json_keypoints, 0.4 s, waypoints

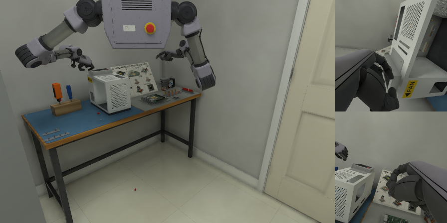R 419 -141 1110, 13 60 -79, 75 46 47, 0, tips 33 78 95, 26 110 121, 5 40 64, -11 38 58, -27 36 55. L 482 399 1055, 61 23 -76, -44 89 -8, 8, tips 15 -30 109, 22 -62 110, 5 -44 74, -11 -40 66, -27 -38 59. Base. Camera -1043 -34 1353, 92 -9 -38, -10 -100 1
{"right": {"points": [403.2, -212.4, 1204.9, 411.0, -145.2, 1105.2, 426.1, -136.0, 1114.6], "thumb": [32.6, 78.2, 94.8], "index": [26.4, 109.9, 121.2], "middle": [5.0, 40.1, 63.8], "ring": [-11.3, 37.8, 58.4], "little": [-26.8, 36.1, 54.7]}, "left": {"points": [408.8, 371.0, 1145.8, 476.0, 411.2, 1053.8, 488.2, 386.3, 1056.1], "thumb": [15.3, -30.0, 108.5], "index": [22.2, -62.1, 109.7], "middle": [5.0, -43.5, 74.1], "ring": [-11.3, -40.3, 65.9], "little": [-27.1, -37.9, 59.3]}, "base": [0.0, 0.0, 0.000]}

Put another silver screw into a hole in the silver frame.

{"right": {"points": [403.0, -212.5, 1204.9, 410.8, -145.5, 1105.2, 425.9, -136.3, 1114.6], "thumb": [32.8, 78.2, 94.8], "index": [26.0, 110.0, 121.1], "middle": [5.0, 40.2, 64.0], "ring": [-11.1, 37.9, 58.3], "little": [-26.6, 35.4, 55.3]}, "left": {"points": [309.5, 322.0, 1045.6, 366.8, 356.6, 945.1, 380.9, 332.9, 948.8], "thumb": [15.0, -29.9, 108.4], "index": [22.6, -62.1, 109.7], "middle": [5.0, -43.5, 74.2], "ring": [-11.4, -40.3, 66.0], "little": [-27.1, -37.9, 59.4]}, "base": [0.1, -0.1, 0.000]}
